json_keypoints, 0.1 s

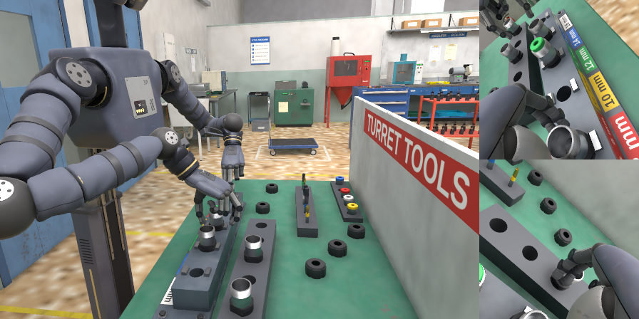R 398 -173 139, 0 1 -100, 97 23 0, 56, tips 15 11 124, 24 82 125, 7 82 126, -10 40 66, -21 39 59. L 334 116 106, 0 0 -100, -23 97 0, 31, tips 15 -20 124, 23 -67 126, 6 -67 125, -10 -43 56, -22 -42 51. Base. Camera 646 -811 494, -27 92 -29, 96 27 -4
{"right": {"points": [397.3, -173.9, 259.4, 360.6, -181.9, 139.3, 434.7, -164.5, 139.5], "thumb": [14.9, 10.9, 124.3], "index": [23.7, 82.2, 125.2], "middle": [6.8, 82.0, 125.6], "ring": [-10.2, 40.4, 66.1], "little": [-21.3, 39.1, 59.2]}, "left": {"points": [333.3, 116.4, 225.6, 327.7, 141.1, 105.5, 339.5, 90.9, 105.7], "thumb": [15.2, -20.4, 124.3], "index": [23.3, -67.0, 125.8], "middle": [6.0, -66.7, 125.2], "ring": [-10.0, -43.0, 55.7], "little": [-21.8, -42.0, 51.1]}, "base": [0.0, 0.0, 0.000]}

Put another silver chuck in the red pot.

{"right": {"points": [424.3, -177.3, 257.2, 385.8, -180.2, 137.4, 461.7, -173.9, 137.0], "thumb": [14.8, 11.0, 124.3], "index": [24.0, 82.0, 125.1], "ring": [-10.3, 40.4, 66.1], "little": [-20.9, 39.1, 59.3]}, "left": {"points": [333.4, 117.0, 224.7, 329.4, 134.7, 104.7, 337.8, 98.9, 104.8], "thumb": [17.0, -46.5, 117.3], "index": [21.5, -51.5, 121.1], "middle": [5.6, -55.3, 121.0], "ring": [-10.3, -42.4, 55.9], "little": [-21.1, -41.2, 51.7]}}
